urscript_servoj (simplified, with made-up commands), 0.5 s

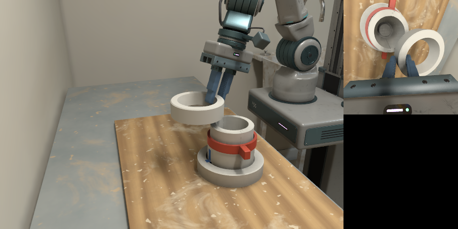R joints -4 18 43 110 -31 43 -46, 469 300 175, 31 9 -95, 89 31 32, 22. Torso joints 504. Base. Camera 704 919 416, -19 -90 -39, -97 22 -3
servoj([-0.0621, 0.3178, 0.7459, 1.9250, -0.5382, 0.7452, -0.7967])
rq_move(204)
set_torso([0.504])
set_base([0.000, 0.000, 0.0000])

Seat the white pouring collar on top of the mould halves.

servoj([-0.1836, 0.2492, 0.7677, 2.0245, -0.5501, 0.7335, -0.6167])
rq_move(255)
set_base([0.000, 0.000, -0.0002])
